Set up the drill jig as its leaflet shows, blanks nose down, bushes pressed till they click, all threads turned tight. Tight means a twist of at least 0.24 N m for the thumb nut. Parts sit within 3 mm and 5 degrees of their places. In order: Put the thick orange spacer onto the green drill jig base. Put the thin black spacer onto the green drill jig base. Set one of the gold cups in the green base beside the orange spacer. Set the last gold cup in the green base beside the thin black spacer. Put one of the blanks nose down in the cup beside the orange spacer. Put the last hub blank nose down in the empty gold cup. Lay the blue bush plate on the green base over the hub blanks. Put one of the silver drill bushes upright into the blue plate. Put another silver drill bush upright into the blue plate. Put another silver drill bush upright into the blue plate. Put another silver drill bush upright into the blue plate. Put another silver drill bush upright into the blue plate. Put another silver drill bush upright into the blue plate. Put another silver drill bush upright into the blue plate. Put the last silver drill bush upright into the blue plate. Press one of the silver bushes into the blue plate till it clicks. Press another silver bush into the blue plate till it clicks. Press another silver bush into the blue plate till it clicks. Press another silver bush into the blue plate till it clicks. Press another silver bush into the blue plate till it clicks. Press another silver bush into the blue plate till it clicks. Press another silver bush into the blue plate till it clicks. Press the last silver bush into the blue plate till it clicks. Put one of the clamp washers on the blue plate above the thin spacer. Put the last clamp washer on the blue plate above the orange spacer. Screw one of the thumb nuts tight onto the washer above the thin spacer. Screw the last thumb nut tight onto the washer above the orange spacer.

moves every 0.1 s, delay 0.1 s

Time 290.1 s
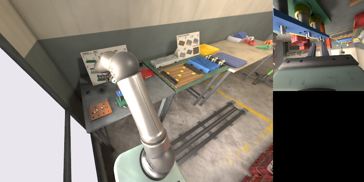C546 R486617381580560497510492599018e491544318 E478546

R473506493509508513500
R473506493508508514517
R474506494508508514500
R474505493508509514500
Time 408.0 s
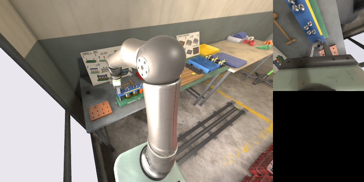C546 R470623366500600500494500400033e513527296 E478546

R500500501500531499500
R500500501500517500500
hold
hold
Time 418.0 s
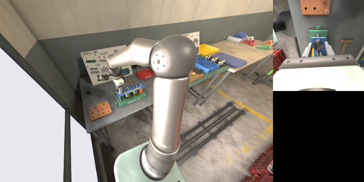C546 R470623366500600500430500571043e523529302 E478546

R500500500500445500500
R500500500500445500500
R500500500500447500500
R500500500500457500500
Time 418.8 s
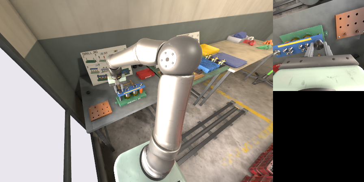C546 R470623366500600500405500467033e527530306 E478546

R500500500500502500500
R500500500500514500500
R500500500500529500500
R500500500500543500500
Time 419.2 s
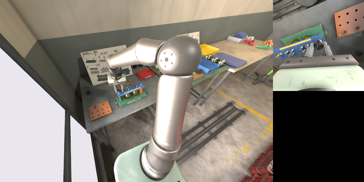C546 R470623366500600500401500489033e526529305 E478546

R500500500500552500500
R500500500500555500500
R499500500500556500500
R499500500500557500500
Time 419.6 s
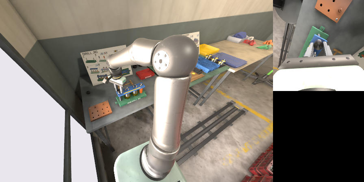C546 R470623366500600500424500565033e523529302 E478546

R499500500500556500500
R499500500500556500500
R499500501500556500500
R499500501500556500500
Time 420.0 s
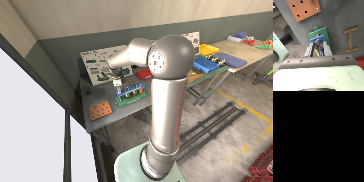C546 R470623366500600500500500600033e520528300 E478546

R499500501500557500500
R499500501500557499500
R499500501500556499500
R499500502501556500500e498500500
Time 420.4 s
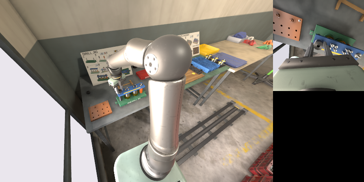C546 R470623366500600499576500565033e517528299 E478546

R499500502501556500500
R499500502501557500500
R499500502501556500500
R500500502501556499500
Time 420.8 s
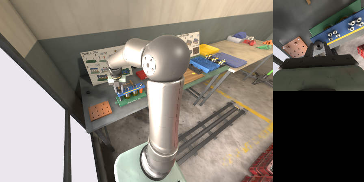C546 R470623366500600499599500485033e516528298 E478546

R500500502501555499500
R500500502501545499500
R500500501500533500500
R499500500500517500500
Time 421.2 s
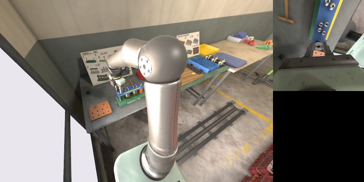C546 R470623366500600500567500426032e515528297 E478546

R499500500500505500500
hold
hold
R499500500500513500500
R499500500500526500500
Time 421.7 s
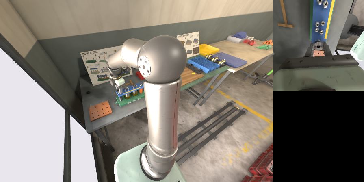C546 R470623366501600500562499422031e514527297 E478546

R499500500500529500500
R499500501500527500500
R499500501501518500500
hold
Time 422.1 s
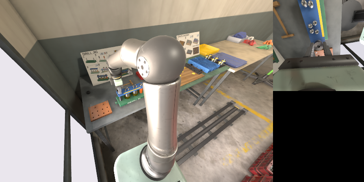C546 R470623366501600500529499404031e514527297 E478546

R499500501
hold
R499500501500502501512
hold
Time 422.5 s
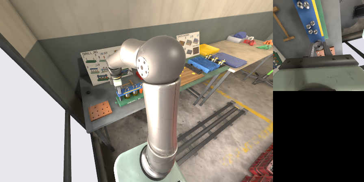C546 R470623366500600500527500404033e514527297 E478546

hold
hold
hold
hold
R498486500
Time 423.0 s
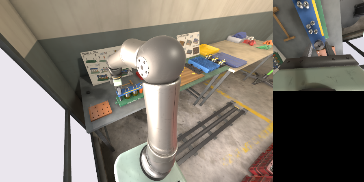C546 R470623366500600500526500403043e514527297 E478546

R493474502500498500500
R476484507500491500500
R458503512500483499500
R452514514500473499500
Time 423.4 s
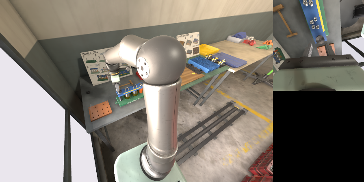C546 R462617369500600500535500406043e510529301 E478546

R454516513500466500511e481518534
R456518513500463501500
R457518513500463501500
R456517512500463500500
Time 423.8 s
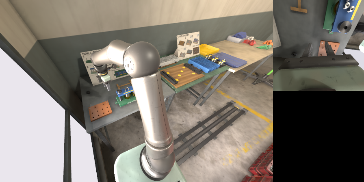C546 R442624374500600500576500435043e501538315 E478546

R456518512500463500500
R456518512500463501500
R457517512500463501500
R457518513501462500500
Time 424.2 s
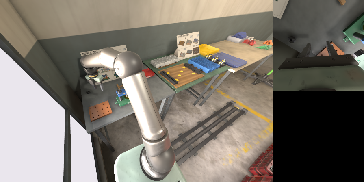C546 R420633380500600499600500494054e490551327 E478546

R456518513501463500500
R455518512500469501500
R456518512500475501500
R465516510500484500500
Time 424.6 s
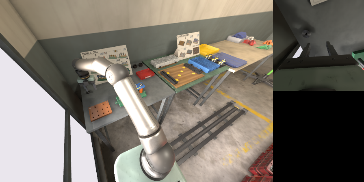C546 R401640386500600499591500541054e475571335 E478546

R475513507501493500500
R488507504
R496502501
R500500501
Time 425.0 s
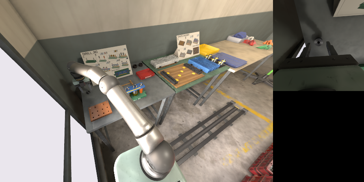C546 R394644388500600500588500547054e468580335 E478546

hold
hold
hold
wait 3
R500507500
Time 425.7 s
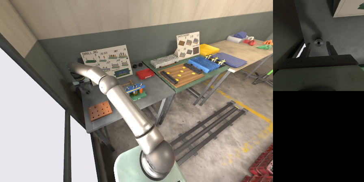C546 R394644388500600500588500547054e468580335 E478546

R500514500
R500516501
R500513501
hold
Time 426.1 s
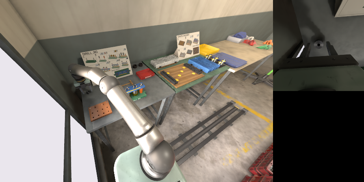C546 R394649388500600500588500547054e468582336 E478546

R500502500
hold
R500500500499500500466
hold
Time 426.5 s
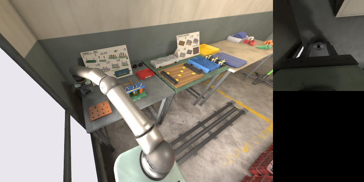C546 R394651388500600500588500547054e468582336 E478546

hold
R500500500
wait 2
R509490495
R519480491500499500500e524467499
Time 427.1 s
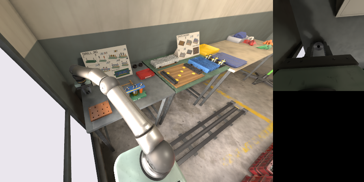C546 R395650388500600499588500547033e470579336 E478546

R534476493500496501500e536459501
R545482498500492500500e542459500
R549484500500488500500
R545486500499484500500
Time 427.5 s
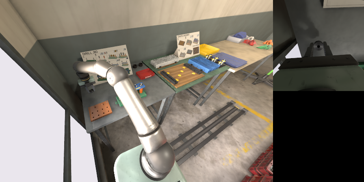C546 R411641385499600500584500554033e487561336 E478546

R540488501499482499500
R536489501500481499500
R534490501500481500500
R534490501500481500500
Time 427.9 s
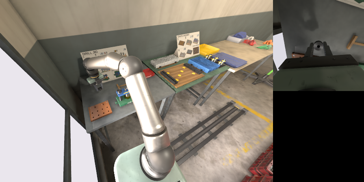C546 R428636386500600500566500575033e500552334 E478546

R533490500500482500500
R533490500500482499500
R533490501499482499500
R534490501499481500500e527490495
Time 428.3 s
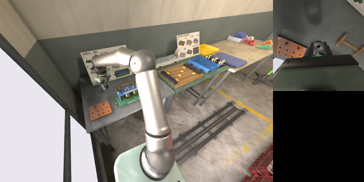C546 R443632386500600500542500591033e511546331 E478546

R534490500500481500500e528490494
R534489501500482500500
R533490501500482500500
R533490501500481500500
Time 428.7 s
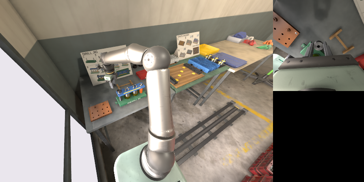C546 R458628386500600500514500599033e523542327 E478546

R533490500500481500500
R533490501500482500500
R534490501500482499500
R534490500499481499500
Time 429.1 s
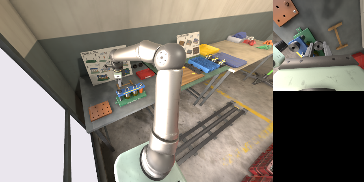C546 R473623387499600500486500599033e532538322 E478546

R533490500499481500500
R534490501500482500500
R537489501500482500500
R541488501500482500500e522496486
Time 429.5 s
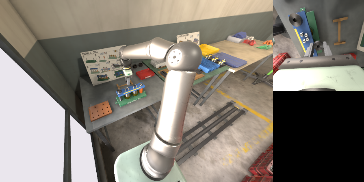C546 R488619387500600500458500591033e540536316 E478546

R546489501500484500500
R547492501500488500500
R535502500500493500500
R520511500
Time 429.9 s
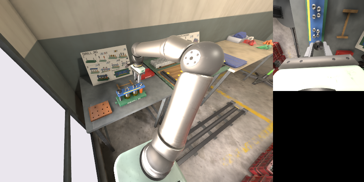C546 R507615388499600500440499580033e548534309 E478546

R508510500
hold
hold
hold
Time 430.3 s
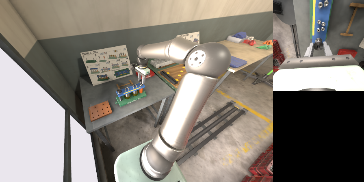C546 R511618387500600500439500579033e549534309 E478546

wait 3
R500503500
R500506500
R500507500
R500506500
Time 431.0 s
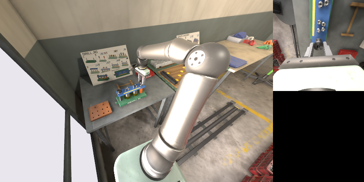C546 R511620387500600500439500579033e549535310 E478546

R500505501
R500505501
hold
hold
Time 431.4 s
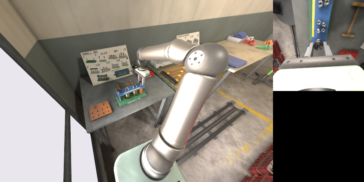C546 R511622388500600500439500579033e550535311 E478546

R500502501500514500500
R500502501500531500500
R500502501500544499500
R500502501500553499500
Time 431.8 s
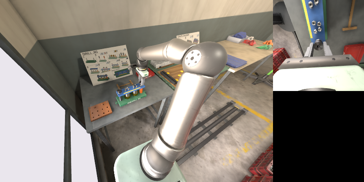C546 R510622388500600500475500597033e545534310 E478546

R500502500500558500500e487496496
R501502500500559500500
R501502500500559500500
R500502500500559500500
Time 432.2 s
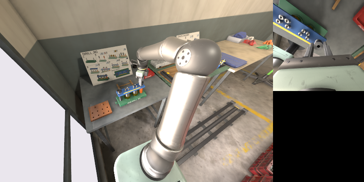C546 R511622388500600500559500581033e539532308 E478546

R500502500499558500500
R500502500499558500500
R500502500500559500500
R500501499500559500500e493499499
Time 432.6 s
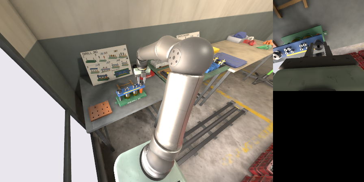C546 R511622388500600500600500506033e534530307 E478546

R500501499500559500500
R500501499500559500500
R500501500499558500500
R499501500500558500500
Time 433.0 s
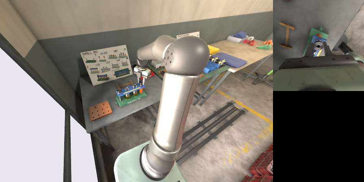C546 R511622388500600500568500426033e531530306 E478546

R499501500500558500500
R499501500500558500500
R499501500500558500500
R499501500500558500500e497500500
